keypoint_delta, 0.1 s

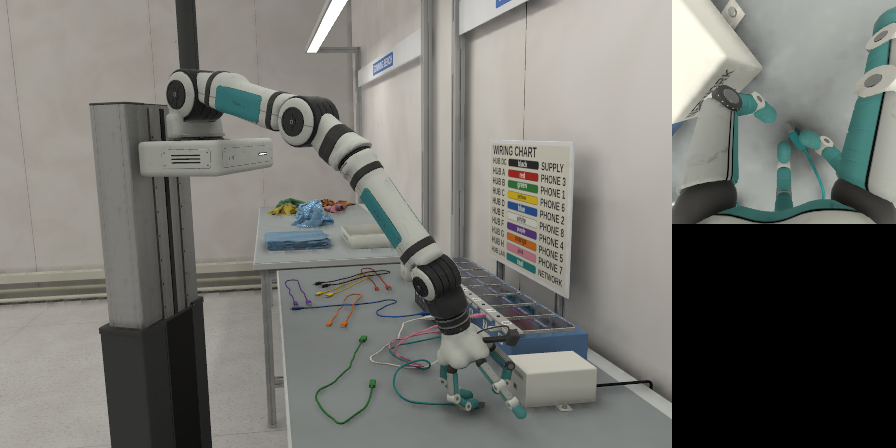R 263 498 1003, 36 93 1, -93 36 -3, 39, tips 0 -27 133, 113 -37 129, 16 22 133, -17 23 134, -113 -36 129. Base. Camera 1366, 0 16 99, 100 3 0

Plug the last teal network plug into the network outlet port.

R499501504497502499506499499t500501501i500501501m500501500r501499499l501500501 B500500500
